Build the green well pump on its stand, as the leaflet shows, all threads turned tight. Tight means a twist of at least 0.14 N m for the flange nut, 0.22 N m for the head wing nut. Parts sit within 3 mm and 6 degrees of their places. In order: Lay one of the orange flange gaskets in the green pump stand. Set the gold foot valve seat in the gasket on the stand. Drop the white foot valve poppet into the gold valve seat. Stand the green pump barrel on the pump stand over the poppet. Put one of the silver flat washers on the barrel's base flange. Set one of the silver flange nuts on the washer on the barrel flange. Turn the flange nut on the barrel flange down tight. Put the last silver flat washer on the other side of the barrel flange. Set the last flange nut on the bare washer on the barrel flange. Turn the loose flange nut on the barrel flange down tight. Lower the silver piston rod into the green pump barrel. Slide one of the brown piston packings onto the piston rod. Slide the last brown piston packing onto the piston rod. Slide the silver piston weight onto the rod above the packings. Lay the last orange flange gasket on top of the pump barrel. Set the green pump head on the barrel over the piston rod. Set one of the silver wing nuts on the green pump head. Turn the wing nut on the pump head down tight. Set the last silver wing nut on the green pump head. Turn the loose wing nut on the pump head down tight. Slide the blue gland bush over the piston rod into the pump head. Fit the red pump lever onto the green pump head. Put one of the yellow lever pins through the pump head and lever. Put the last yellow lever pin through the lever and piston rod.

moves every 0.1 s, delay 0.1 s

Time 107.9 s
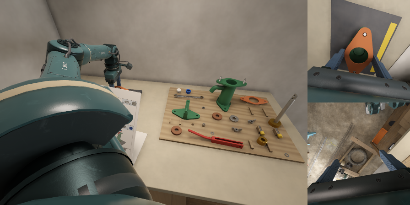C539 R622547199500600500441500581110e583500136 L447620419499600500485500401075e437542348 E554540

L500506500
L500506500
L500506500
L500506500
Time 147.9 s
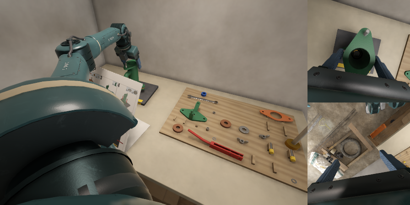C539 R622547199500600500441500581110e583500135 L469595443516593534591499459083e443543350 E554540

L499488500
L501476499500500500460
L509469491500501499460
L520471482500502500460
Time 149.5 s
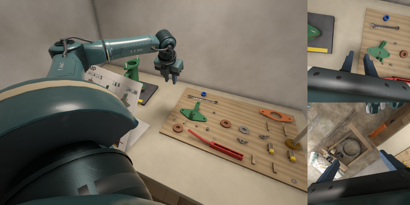C539 R622547199500600500441500581110e583500135 L524594394520593531585499448028e444543350 E554540

L546515459500503500500
L548515459500503500500
L547515458499503500500
L547515458499504500500
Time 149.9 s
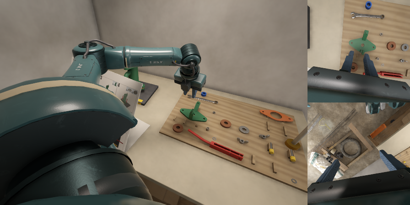C539 R622547199500600500441500581110e583500136 L543600377521593530583499444028e459547354 E554540

L546515459500504500500
L547515458500503500500e548510498
L547514458500503500500e549509495
L547514458500503500500e551509491
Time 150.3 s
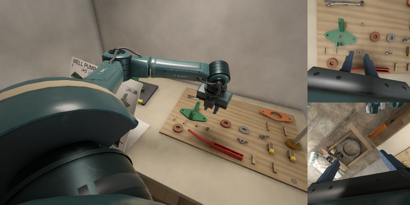C539 R622547199501600500441500581110e583500135 L563606359522593528580499440028e479552353 E554540

L546514459499503500500
L546514459499504500500
L546515459500504500500
L546515459500503500500
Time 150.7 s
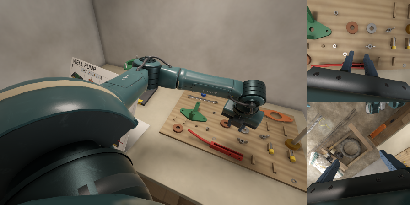C539 R622547199501600500441500581110e583500135 L583612342523594526577499436028e500556346 E554540

L546515458500503499500
L547515458500504499500
L547514458500504500500
L546513459500503500500
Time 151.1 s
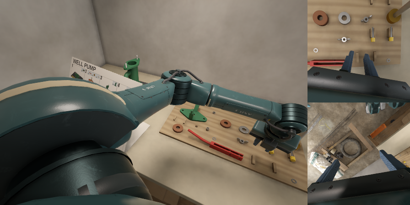C539 R622547199501600500441500581110e583500135 L603619325524594525574499432028e521560332 E554540

L541512463500503500500
L535511469
L527508476500502499500
L520506483
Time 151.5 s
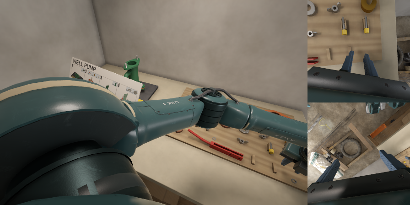C539 R622547199501600500441500581110e583500136 L619624310524594524572499430028e534561314 E554540

L511503492
hold
L500500501
hold
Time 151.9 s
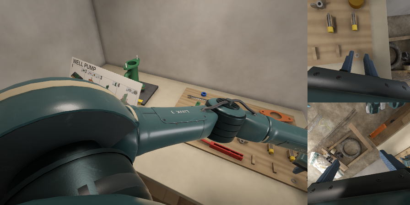C539 R622547199500600500441500581110e583500136 L623625306525594523571499429028e536561310 E554540

hold
hold
L500502500
L500504500
L500505500
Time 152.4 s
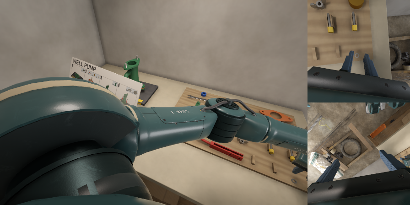C539 R622547199500600500441500581110e583500135 L623626306525594523571499429028e536562309 E554540

L500506500
L500506500
L500506500
L501505500
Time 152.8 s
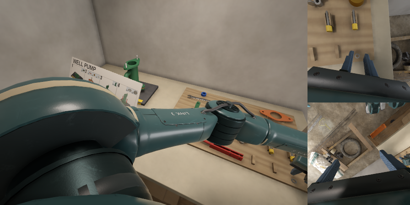C539 R622547199500600500441500581110e583500135 L623628307525594523571499429028e537563309 E554540

L501506500
L500506500
L499506500
L500506500
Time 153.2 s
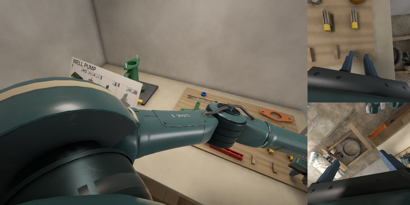C539 R622547199500600500441500581110e583500135 L623631307525594523571499429028e537564308 E554540

L500506500
L500506500
L500505501
L500504500
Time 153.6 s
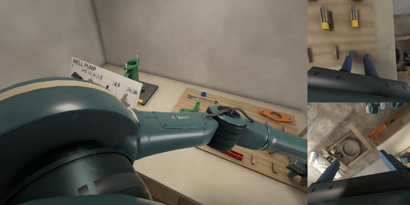C539 R622547199500600500441500581110e583500135 L623633307525594523571499429028e537565306 E554540

L500503500
L500503500
L500503500
hold
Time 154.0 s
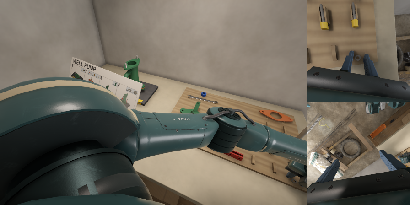C539 R622547199501600500441500581110e584500136 L623634307525594524571499429028e537565306 E554540

L500500500
hold
hold
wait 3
L500500500500500500482
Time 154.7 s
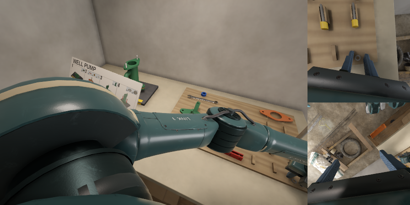C539 R622547199500600500441500581110e583500135 L623634307525594523571499429028e537565306 E554540

hold
hold
hold
hold
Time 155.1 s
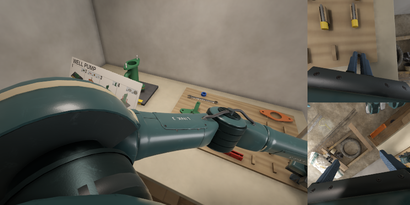C539 R622547199500600500441500581110e583500136 L623634307525594523571499429010e537565306 E554540

hold
L500501500499501500518
L500500500
L500497500500500500500
L500494500
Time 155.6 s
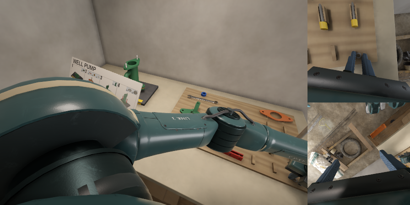C539 R622547199500600500441500581110e583500135 L623634307525594522570498429027e537565306 E554540

L500492500
L500491500
hold
hold
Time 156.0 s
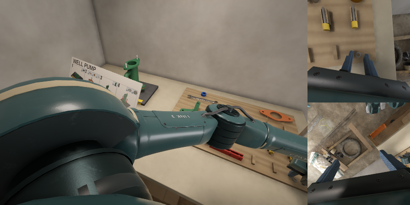C539 R622547199500600500441500581110e583500135 L623631307525594523570498429028e537564308 E554540

L500500500
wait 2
L502501501
L504502503
L504502503
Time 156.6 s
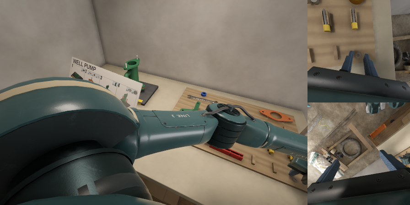C539 R622547199500600500441500581110e583500135 L624631307525594523570498429028e537564307 E554540

L502503502
L501505501
L500506500
L500506500
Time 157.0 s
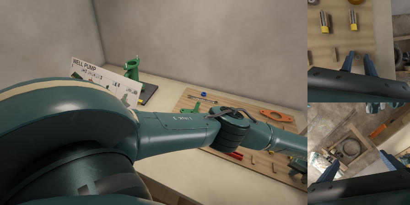C539 R622547199500600500441500581110e583500135 L624633308525594523570498429028e538564305 E554540

L500504500
L500503501
L500503500
L500503500
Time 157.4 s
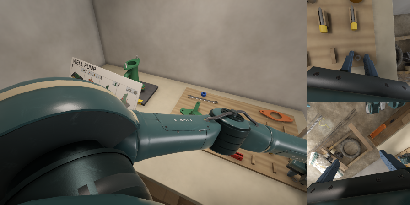C539 R622547199500600500441500581110e583500136 L624634308525594523570498429028e538565304 E554540

L500500500
hold
hold
hold
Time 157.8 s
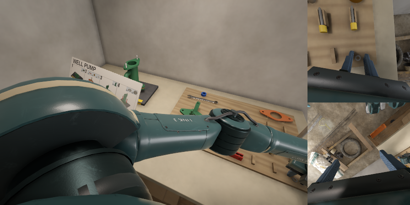C539 R622547199500600500441500581110e583500135 L624634308525594523570498429028e538565304 E554540

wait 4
L500501500500500501482
hold
L501501499500500500500
L500501500
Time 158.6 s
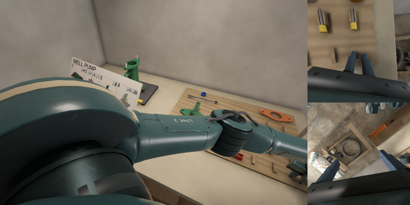C539 R622547199500600500441500581110e583500136 L624634308524594523571499429014e538565303 E554540

hold
hold
L500494500
L500488500
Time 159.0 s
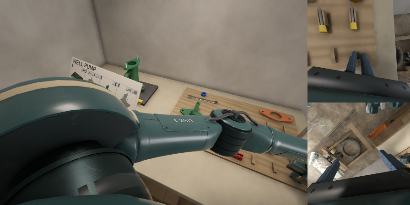C539 R622547199500600500441500581110e583500136 L624634308524594523571499429014e538564304 E554540

L501484500
L500487500
L500492500
L500497500
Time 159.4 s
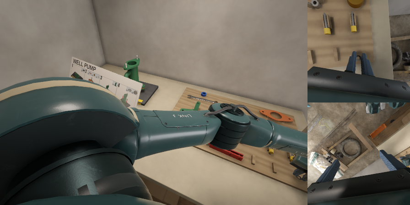C539 R622547199500600500441500581110e583500135 L624628308525594523571499429014e538562306 E554540

hold
hold
R500499500 L500500500
R500495500e500495500 L500495500e500495500
R500487500e500487500 L500487500e500487500
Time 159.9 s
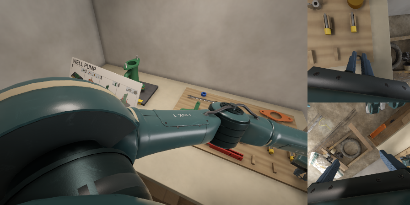C539 R622547199500600500441500581110e583500135 L624628308525594523570499429014e538562307 E554540

R500479500e500480500 L500478500e500479500
R500475500e500476500 L500475500e500476501
R500475500e499476501 L500475500e500476501
R500478500e500478500 L500479500e500479500
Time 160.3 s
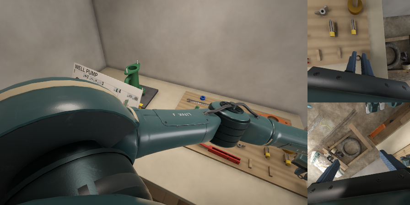C539 R623546199500600500441500581110e583500136 L624627308525594523570499429014e538562307 E554540

R500485500e501482499 L500485500e500483498
hold
R500500500
hold
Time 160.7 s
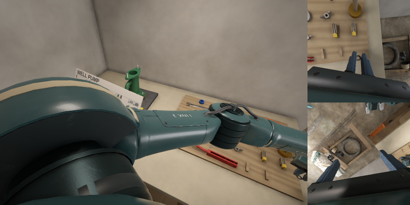C539 R622547199500600500441500581110e583500135 L624629308525594523571499429014e538562306 E554540

hold
hold
B499500499
B496503495
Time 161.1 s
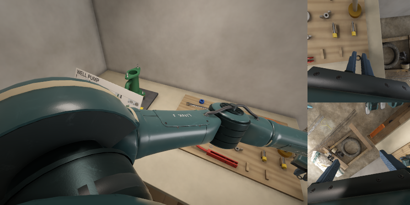C539 R622547199500600500441500581110e583500135 L624628308525594523570499429014e538562306 E554540

B491507489
L499499500 B485512481
B479517474
B473522467
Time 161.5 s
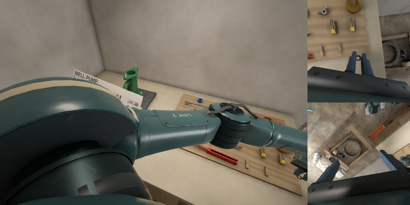C539 R622547199500600500441500581110e583500135 L624628308524594523570499429014e537562306 E554540

B468526461
B464530454
B461532450
B458535446
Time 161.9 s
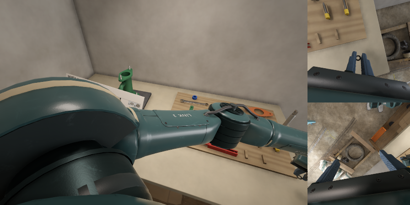C539 R622547199500600500441500581110e583500136 L624628308525594523570499429014e538562306 E554540

B454538442
B453541439
B451542437
B450543435
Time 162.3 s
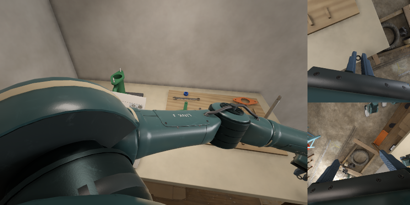C539 R622547199500600500441500581110e583500136 L624628308524594523570499429014e538562306 E554540

B451542437
B451542437
B452541438
B455538442
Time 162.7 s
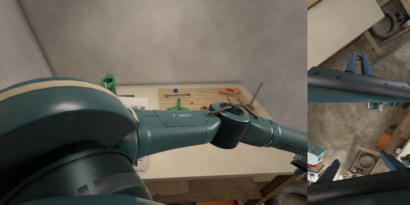C539 R623547199501600500441500581110e584500136 L624628308525594523571499429014e538562307 E554540

B457536445
B460533449
B464530454
B469526460
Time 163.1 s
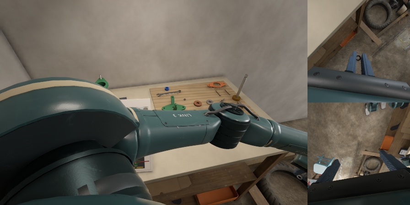C539 R623547199501600500441500581110e584500136 L625628308525594523570499429014e538562307 E554540

B473522466
B478517473
B483513479
B489508487
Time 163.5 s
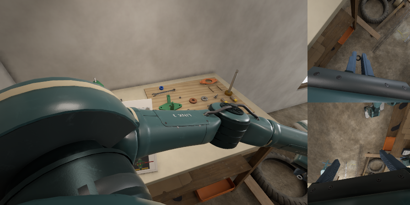C539 R623547199501600500441500581110e584500136 L625628308525594523570499429014e538562307 E554540

B495503494
hold
hold
hold
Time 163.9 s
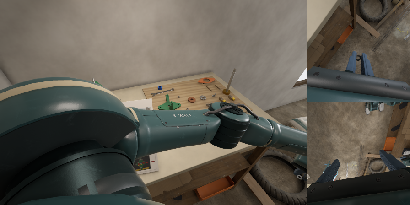C539 R622547199500600500441500581110e583500136 L624628308525594523570499429014e537562307 E554540

hold
L489495504
L477491509500501500500
L462485516501501499500
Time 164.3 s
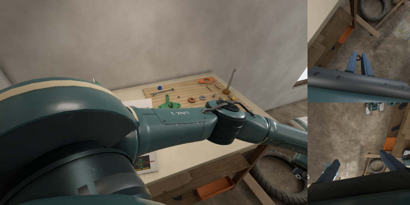C539 R622547199500600500441500581110e583500136 L620626309525594523570499429014e534562314 E554540

L451481519501502499500
L444478521500502500500
L441477522500502500500
L440477522501502500500
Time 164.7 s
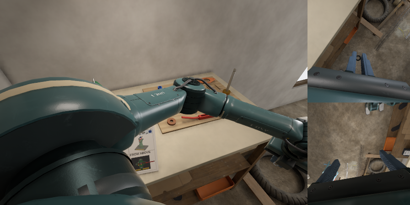C539 R622547199500600500441500581110e583500135 L599617317528593523568498427014e515560336 E554540

L440477522501502500500
L441476522501502500500
L441476523501502500500
L440476523501502500500
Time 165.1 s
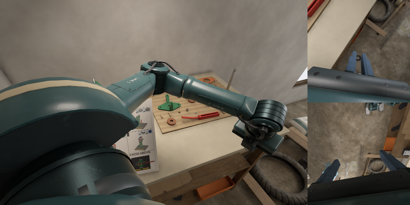C539 R622547199500600500441500581110e583500136 L574607326530592524565499424014e492555350 E554540

L440477522500502499500
L440477522500503499500
L440476523
L440476523501502500500
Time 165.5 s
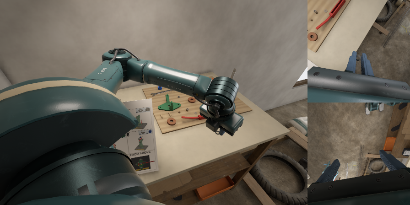C539 R622547199500600500441500581110e583500135 L549598336532592524563499422014e463549354 E554540

L441476522501502500500
L440476522501503499500
L441476522501503499500
L441477522501502499500
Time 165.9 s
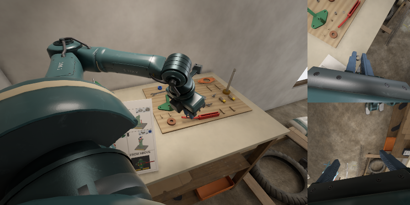C539 R622547199500600500441500581110e583500135 L524588345534591525560499420014e431540345 E554540

L441477522501502499500e433483450
L441478522e443490446
L440481522500502500500e451494443
L438487523501503499500e459497440
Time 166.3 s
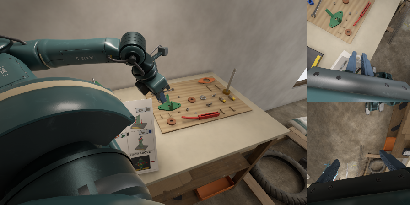C539 R622547199500600500441500581110e583500136 L499579354536590525557499418014e406534322 E554540

L439494523501503499500e468500444
L438501523501502499500e476504449
L437506524501502500500e483506457
L439511523501503500500
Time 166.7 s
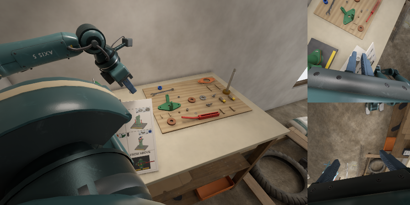C539 R622547199500600500441500581110e583500136 L473578363539589525555500416014e396536300 E554540

L438513523501503500500
L439514523501503499500e495510480
L439514523501503499500e498513489
L438514523e499513494
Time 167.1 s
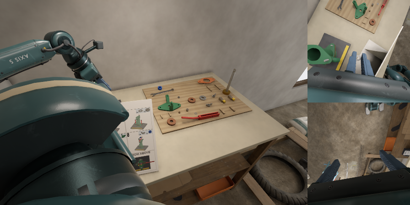C539 R622547199500600500441500581110e583500136 L447584373541588524551499414014e393540291 E554540

L438515523501502500500
L441518522501503500500
L443523522501503500500
L446532521501502500500e505515516
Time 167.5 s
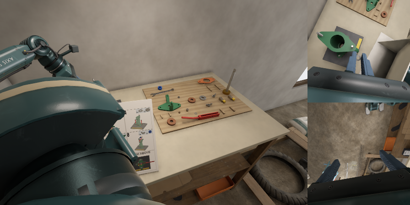C539 R622547199500600500441500581110e583500136 L422591382543587524548500412014e394544294 E554540

L451540518501502500500e507519521
L459549515e509521523
L470554513501501500500e512523523
L483551512
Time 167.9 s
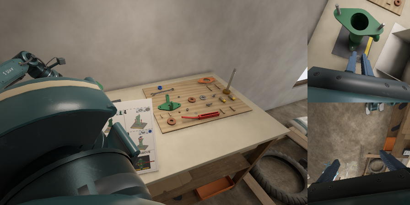C539 R622547199500600500441500581110e583500136 L405610388545586524546500411014e398553303 E554540

L496540513
L509523512500501501500
L517508511
L514501506
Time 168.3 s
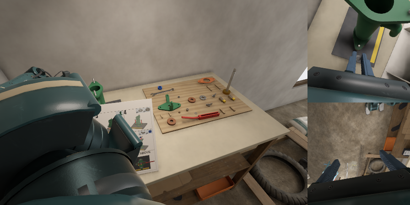C539 R622547199500600500441500581110e583500135 L406622393545586523546500411014e402557309 E554540

hold
L500500500
hold
hold
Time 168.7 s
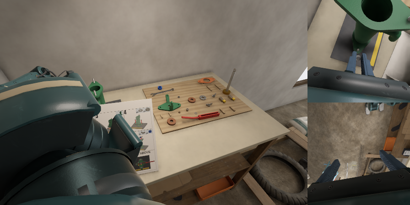C539 R622547199500600500441500581110e583500136 L408622394545586523546500411014e402557310 E554540

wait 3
L501499500
hold
L500500500
hold
L501501501
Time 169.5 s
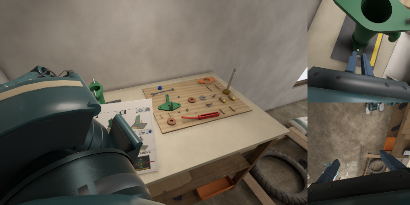C539 R622547199500600500441500581110e583500136 L408621394545586523546500411014e402557310 E554540

L502503501
L503504501
L503505502
L503505502
